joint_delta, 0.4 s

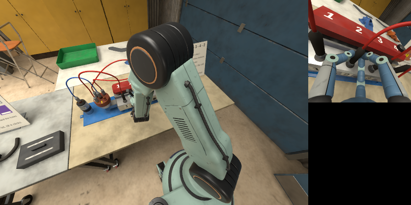R joints -28 32 134 -143 62 -96, 519 141 148, 92 -9 -38, -11 -99 -3, 11, tips 0 -21 148, 8 8 146, -3 7 143. Torso joints 305. Base. Head -20 55. Camera 37 186 697, 54 -20 -82, -34 -94 0

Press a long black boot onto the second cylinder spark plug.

R499493502503494493498t500486499i505503500m489506502 B500500500
